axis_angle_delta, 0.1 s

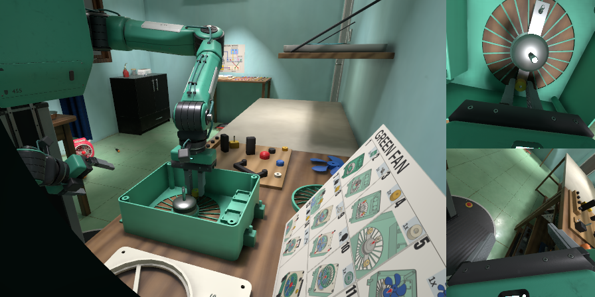R 268 -4 792, -13 81 -57, 60 52 61, 110. L 574 81 793, 0 0 -100, -98 -20 0, 23. Base. Camera 922 -406 1153, -44 82 -37, 88 47 -1

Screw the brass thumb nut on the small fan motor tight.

right position: 0.0 0.0 0.0
left position: 0.0 0.1 0.0; rotation: 0.01 -0.01 -1.00 25.7; gripper: 0.0
